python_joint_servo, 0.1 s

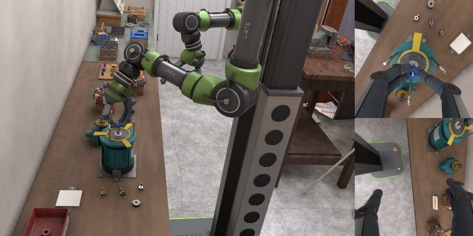R joints -23 -50 141 16 -110 25, 151 -162 1040, 28 11 -95, 96 -4 28, 126, tips 0 -75 146, 12 74 147, -12 74 147. L joints -44 -6 104 -38 -85 -107, 389 20 984, 0 0 -100, 87 50 0, 12, tips 0 15 144, 12 -13 145, -12 -15 146. Torso joints 835. Base. Camera 388 1026 1607, -17 -85 -51, -99 14 9
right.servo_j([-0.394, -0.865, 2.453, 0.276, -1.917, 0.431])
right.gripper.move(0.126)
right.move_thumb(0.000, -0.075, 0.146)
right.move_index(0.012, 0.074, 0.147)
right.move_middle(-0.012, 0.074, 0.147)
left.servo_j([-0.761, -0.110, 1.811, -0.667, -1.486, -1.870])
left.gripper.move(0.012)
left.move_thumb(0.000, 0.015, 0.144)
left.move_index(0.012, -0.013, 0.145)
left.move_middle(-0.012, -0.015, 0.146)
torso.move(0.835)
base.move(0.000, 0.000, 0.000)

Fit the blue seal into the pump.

right.servo_j([-0.391, -0.864, 2.453, 0.276, -1.920, 0.429])
left.servo_j([-0.760, -0.109, 1.773, -0.668, -1.459, -1.850])
left.gripper.move(0.000)
left.move_thumb(0.000, -0.014, 0.128)
left.move_index(0.012, 0.010, 0.133)
left.move_middle(-0.012, 0.012, 0.132)
